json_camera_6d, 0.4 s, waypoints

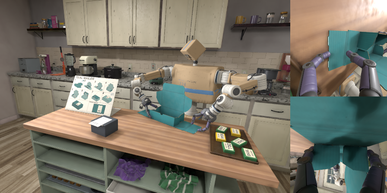R 80 135 1199, 59 74 -31, 62 -18 76, 126, tips 0 -70 147, 0 82 141. L 327 189 989, -51 68 52, -65 -71 28, 42, tips 0 28 146, 0 -30 146. Base. Camera 468, 3 -96 -27
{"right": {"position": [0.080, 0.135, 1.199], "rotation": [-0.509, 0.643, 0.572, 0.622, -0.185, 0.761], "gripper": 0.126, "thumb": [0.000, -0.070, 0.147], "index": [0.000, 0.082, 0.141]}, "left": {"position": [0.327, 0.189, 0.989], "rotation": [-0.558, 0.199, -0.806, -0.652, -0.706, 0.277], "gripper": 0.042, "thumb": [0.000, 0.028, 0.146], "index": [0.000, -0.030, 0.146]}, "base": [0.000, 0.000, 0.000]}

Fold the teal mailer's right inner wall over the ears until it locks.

{"right": {"position": [0.081, 0.137, 1.200], "rotation": [-0.503, 0.641, 0.580, 0.623, -0.196, 0.757], "gripper": 0.121, "thumb": [0.000, -0.055, 0.151], "index": [0.000, 0.055, 0.150]}, "left": {"position": [0.321, 0.177, 0.992], "rotation": [-0.567, 0.202, -0.799, -0.668, -0.680, 0.302], "gripper": 0.032, "thumb": [0.000, 0.029, 0.145], "index": [0.000, -0.026, 0.147]}, "base": [0.000, 0.000, 0.000]}
